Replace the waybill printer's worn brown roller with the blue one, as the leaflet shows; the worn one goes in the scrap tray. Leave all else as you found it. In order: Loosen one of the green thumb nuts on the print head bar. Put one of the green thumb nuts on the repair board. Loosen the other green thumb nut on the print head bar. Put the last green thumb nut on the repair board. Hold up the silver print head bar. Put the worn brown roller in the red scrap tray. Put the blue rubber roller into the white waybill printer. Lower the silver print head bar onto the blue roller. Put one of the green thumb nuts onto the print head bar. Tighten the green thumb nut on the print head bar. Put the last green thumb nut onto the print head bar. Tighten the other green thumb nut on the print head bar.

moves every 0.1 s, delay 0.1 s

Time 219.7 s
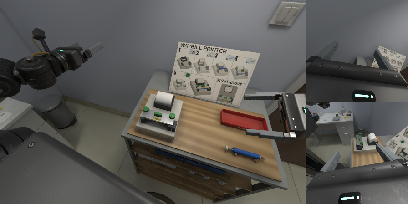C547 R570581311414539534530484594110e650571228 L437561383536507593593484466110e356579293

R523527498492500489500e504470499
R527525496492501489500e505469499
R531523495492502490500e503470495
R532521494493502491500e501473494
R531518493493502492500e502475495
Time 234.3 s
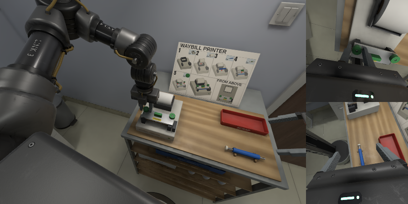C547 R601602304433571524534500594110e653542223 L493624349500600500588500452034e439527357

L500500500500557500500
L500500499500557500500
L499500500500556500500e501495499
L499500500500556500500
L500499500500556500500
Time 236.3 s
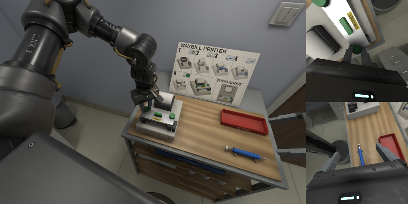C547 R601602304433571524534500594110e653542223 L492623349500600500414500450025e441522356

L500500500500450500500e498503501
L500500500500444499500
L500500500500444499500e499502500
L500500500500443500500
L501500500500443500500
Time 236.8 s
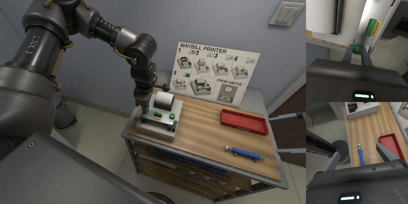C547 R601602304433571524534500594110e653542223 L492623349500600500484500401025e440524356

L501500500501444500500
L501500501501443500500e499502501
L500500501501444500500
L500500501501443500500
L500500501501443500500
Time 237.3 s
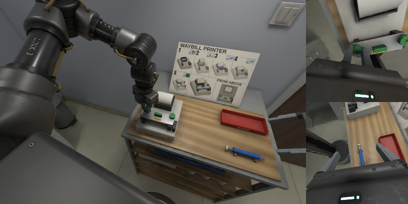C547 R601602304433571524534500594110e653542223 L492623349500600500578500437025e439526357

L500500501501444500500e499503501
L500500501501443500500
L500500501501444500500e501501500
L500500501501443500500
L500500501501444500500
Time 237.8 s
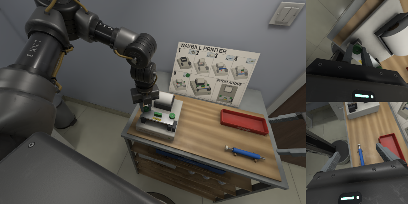C547 R601602304433571524534500594110e653542223 L492623349500600500589500545025e438528358

L500500501501443500500
L500500501501443500500e499502501
L500500501501444500500
L500500501501444500500
L500500501501443500500e501501500
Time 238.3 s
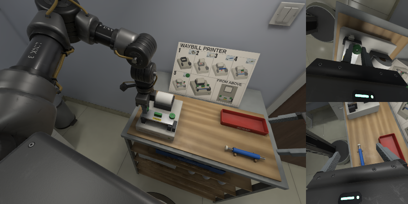C547 R601602304433571524534500594110e653542223 L492623349500600500517500599025e437530358

L500500501501442500500
L500500500501443500500
L500500500501456500500e501498500
L500500500501477500500
hold
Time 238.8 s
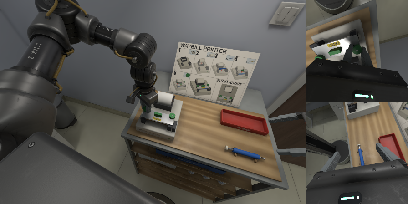C547 R601602304433571524534500594110e653542223 L493623349500600500431500572025e437531358

hold
L500500500500501500510
L500500500500500500509
L500500500500500500500
hold
L500500500500504500500
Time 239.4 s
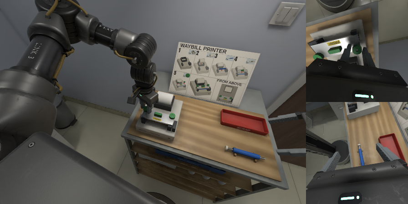C547 R601602304433571524534500594110e653542223 L493623349500600500430500572034e437531358

L500500500500523500500
L500500500500544500500e501495499
L500500500500554500500
L500500500500556500500
L500500500500557501500e503494499
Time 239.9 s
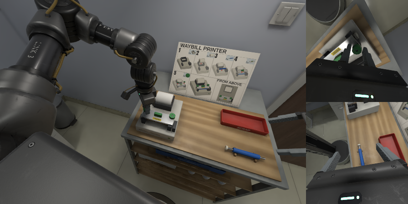C547 R601602304433571524534500594110e653542223 L493623349500600500487500599034e438530358

L499500500500557500500
L500499500500557500500
L500500500500557500500e502495499
L500500500500557500500
L500500500500557500500
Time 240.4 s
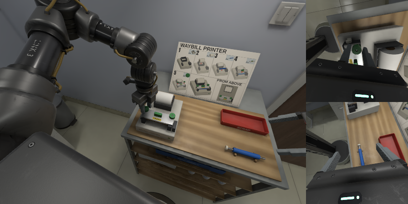C547 R601602304433571524534500594110e653542223 L493623349500600500573500569034e439527357

L500500500500556500500
L500500500500557500500e503493498
L500499500500557500500
L500499500500557500500
L500500500500556500500
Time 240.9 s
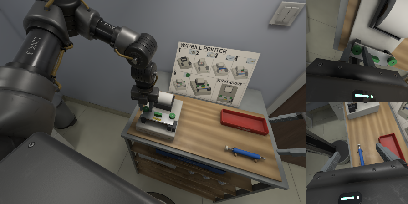C547 R601602304433571524534500594110e653542223 L493623349500600500596500471034e440525357

L499500500500556500500
L499500500500556500500e500494499
L500500500500556500500
L500500499500556500500
L500500499500557500500e502495498
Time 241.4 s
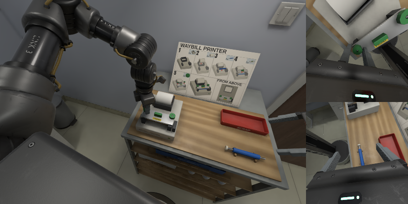C547 R601602304433571524534500594110e653542223 L492623349500600500523501403034e440523356

L500500500500557500500
L500499500500557500500
L500499500499557500500e501496499
L500500500500553500500
L500500500500533500500
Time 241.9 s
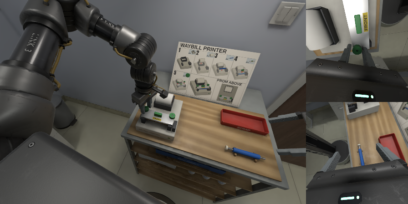C547 R601602304433571524534500594110e653542223 L493623349500600500427500432034e441521356

hold
L500500500500502500500
L500500500500500500480
hold
hold
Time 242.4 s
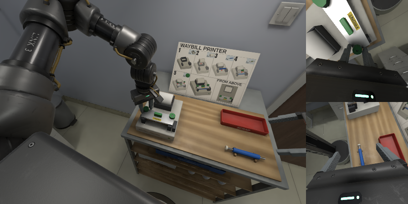C547 R601602304433571524534500594110e653542223 L493623349500600500410500456032e441521355

hold
L500500500500496500500
L500500500500477500500
L500500500500456500500e499501500
L500500500500445500500
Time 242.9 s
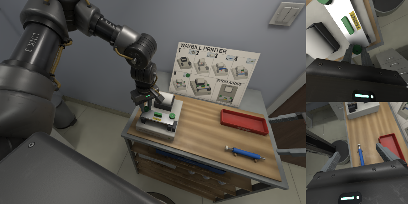C547 R601602304433571524534500594110e653542223 L492623349500600500423500437025e441521356

L500500500500444500500
L500500500501443500500e498504502
L500500500501444500500
L500500500501444500500e499502501
L500500501501443500500
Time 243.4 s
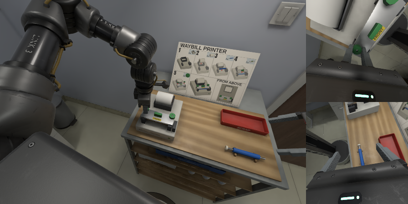C547 R601602304433571524534500594110e653542222 L492623349500600500505500400025e440523356

L500500501501443500500
L500500501501443500500e499503501
L500500501501444500500
L500500501501443500500
L500500501501442500500e500503501
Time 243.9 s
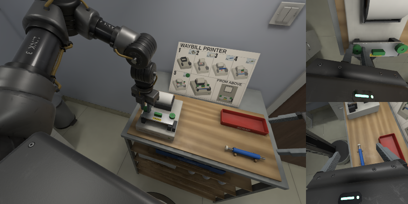C547 R601602304433571524534500594110e653542223 L492623349500600500593500463025e439526357

L500500501501443500500
L500500501501444500500
L500500501501443500500e501501500
L500500500501443500500
L500500500500443500500
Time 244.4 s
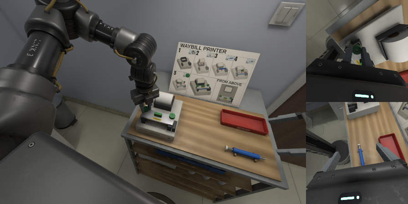C547 R601602304433571524534500594110e653542223 L492623349500600500584500554025e439527357

L500500500500444500500
L500500500501443500500e500503501
L500500501501442500500
L500500501501442500500
L500500500501443500500e501502500
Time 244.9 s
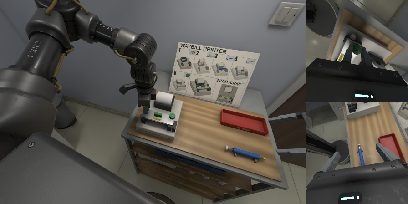C547 R601602304433571524534500594110e653542223 L493623349500600500495500600025e438529358

L500500500500448500500
L500500500500466500500
hold
L500500500500498500500
hold
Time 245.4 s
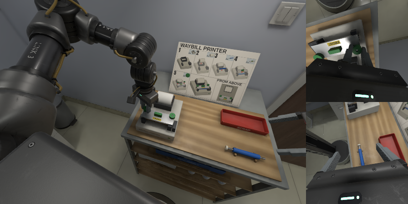C547 R601602304433571524534500594110e653542223 L493623349500600500431500572025e437530358

hold
L500500500500500500510
L500500500500500500509
hold
hold
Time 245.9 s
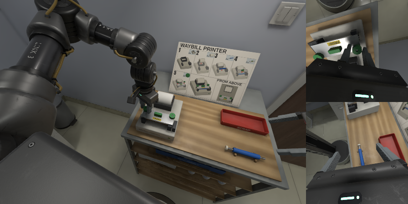C547 R601602304433571524534500594110e653542223 L493623349500600500430500572034e437530358

L500500500500504500500
L500500500500523500500
L500500500500544500500e502495499
L500500500500554500500
L500499500500556500500
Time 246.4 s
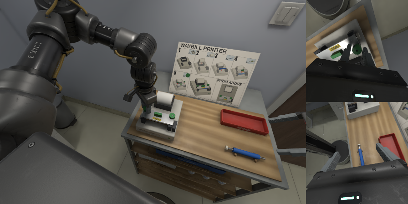C547 R601602304433571524534500594110e653542223 L492623349500600500458500591034e438530358

L500500500500557500500
L500500500500558500500e502494499
L500500500500557500500
L500499500501557500500
L500500500501557500500
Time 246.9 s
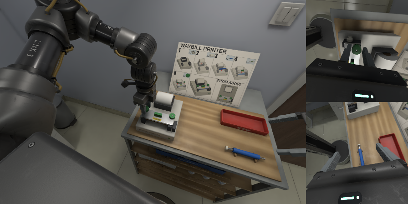C547 R601602304433571524534500594110e653542223 L493623349500600500557500582034e438528357

L500500500500557500500e502494498
L500500500500557500500
L500499500500556500500
L499499500500557500500
L499500500500557500500e504495498
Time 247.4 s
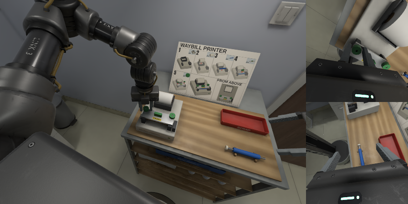C547 R601602304433571524534500594110e653542223 L493623349500600500600500492034e439525357

L500500500500557500500
L501500500500557500500
L500500500500557500500
L499500500500557500500e503494498
L499500500500557500500
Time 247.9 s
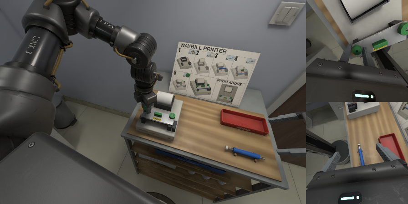C547 R601602304433571524534500594110e653542223 L493623349500600500533500405034e440523356

L500500499500556500500
L500500500500556500500
L500499500500557500500e503495498
L500499500500557500500
L500500500500553500500
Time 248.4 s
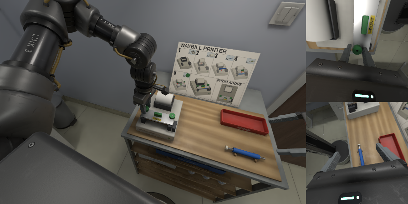C547 R601602304433571524534500594110e653542222 L493623349500600500434500425034e441521355

L500500500500533500500
L500500500
hold
L500500500500500500480
hold
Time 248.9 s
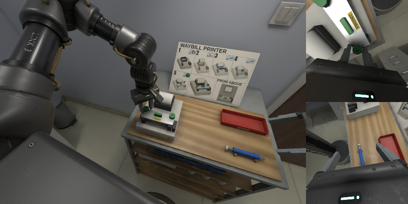C547 R601602304433571524534500594110e653542223 L493623349500600500410500456034e441521355

hold
hold
L500500500
hold
L500500500500496500500
L500500500500476500500e501499500
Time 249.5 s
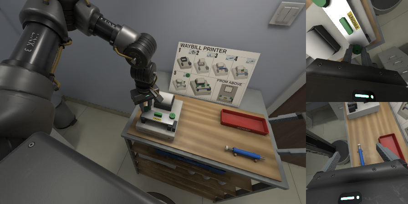C547 R601602304433571524534500594110e653542223 L492623349500600500410500456025e441520355

L500500500500456500500
L500500500500445500500
L501500500501443500500
L501500500501443500500e499502501
L501500500500444500500
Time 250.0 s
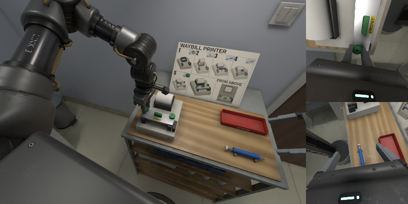C547 R601602304433571524534500594110e653542223 L492623349500600500465500406025e441522356

L501500500501443500500
L501500501501443500500e498503501
L501500501501443500500
L501500501501443500500
L500500501501443500500e499502501
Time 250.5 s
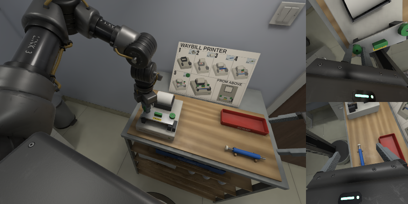C547 R601602304433571524534500594110e653542223 L493623349500600500563500422025e440524357

L500500501501443500500
L500500501501443500500
L500500501501443500500e499503501
L500500501501444500500
L500500501501443500500
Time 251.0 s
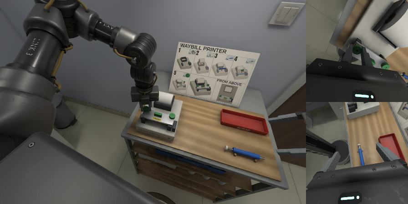C547 R601602304433571524534500594110e653542223 L492623349500600500599500515025e439526357

L500500501501443500500e501501500
L500500501501443500500
L500500501501443500500
L500500501501443500500
L500500501501443500500e500503501
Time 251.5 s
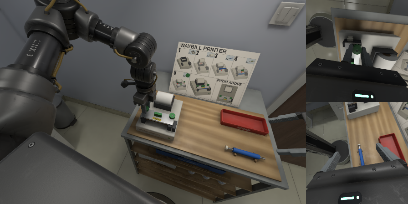C547 R601602304433571524534500594110e653542223 L492623349500600500526500597025e438529358

L500500501501444500500
L500500500501443500500
L500500500501447500500e501501500
L500500500500467500500
L500500500500487500500
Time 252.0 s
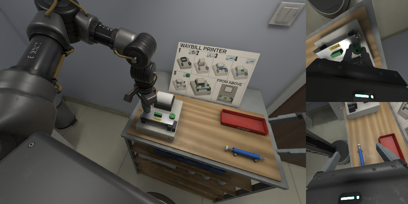C547 R601602304433571524534500594110e653542222 L493623349500600500434500575025e437530358

hold
hold
L500500500500500500510
L500500500500500500509
hold
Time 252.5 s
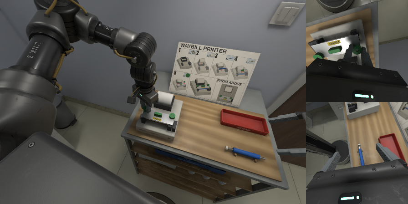C547 R601602304433571524534500594110e653542223 L493623349500600500430500572025e437530358

hold
L500500500500504500500
L500500500500523500500
L500500500500544500500
L500500500500555500500e502495499
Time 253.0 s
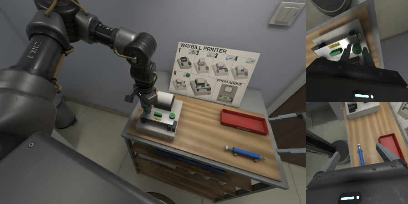C547 R601602304433571524534500594110e653542223 L493623349500600500449500586034e437530358

L500500500501557500500
L500499500501557500500
L499500499500557501500
L499500500500557501500e503495499
L500500500500557500500
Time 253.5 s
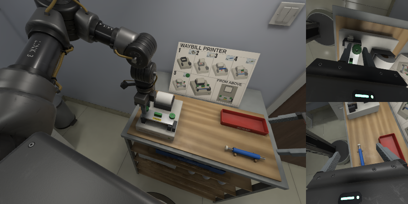C547 R601602304433571524534500594110e653542223 L492623349500600500557500582034e438528358

L500499500500556500500
L500500500500557500500e503494498
L500500500500557500500
L500500500500556500500
L500500500500557500500
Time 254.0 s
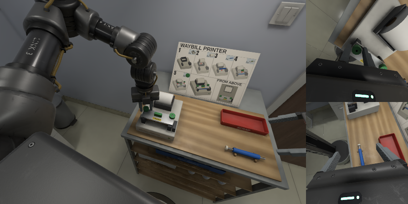C547 R601602304433571524534500594110e653542223 L493623349500600500600500502034e439525357

L500500500500557500500e501495499
L500499500500556500500
L500499500500556500500
L500500500500556500500e501496499
L499500500500557500500
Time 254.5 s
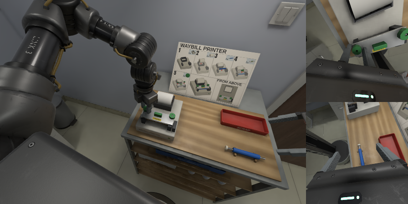C547 R601602304433571524534500594110e653542223 L493623349500600500552500415034e440524357

L499500500500557500500
L500500500500557500500e503495498
L500500500500557500500
L500499500500556500500
L500500499500556500500e504495498
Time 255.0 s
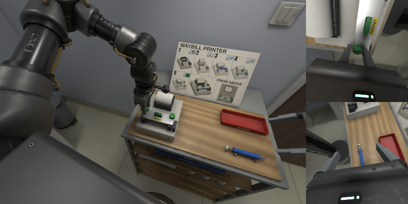C547 R601602304433571524534500594110e653542223 L492623349500600500443500418034e440521356

L500500500500553500500
L500500500500534500500
hold
hold
L500500500500500500480
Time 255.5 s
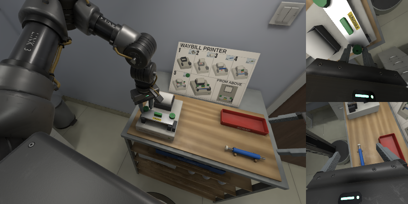C547 R601602304433571524534500594110e653542223 L493623349500600500410500456034e441520355

hold
hold
hold
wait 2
L500499500500496500500
L500499500500476500500
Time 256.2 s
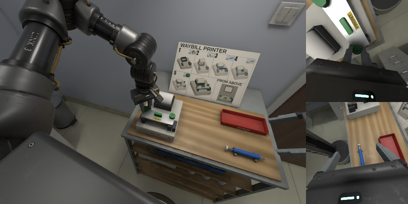C547 R601602304433571524534500594110e653542223 L493623349500600500410500456025e441520355

L500499500500455500500
L500499500500446500500e499503501
L500499500500445500500
L500499500501444500500
L501499500501443500500e499503501
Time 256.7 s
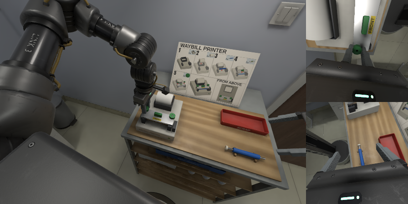C547 R601602304433571524534500594110e653542223 L492623349500600500464500407025e441522356

L501499500500443500500
L501499500501443500500e499502501
L501499501501443500500
L500499501501444500500e498503501
L500499501501443500500
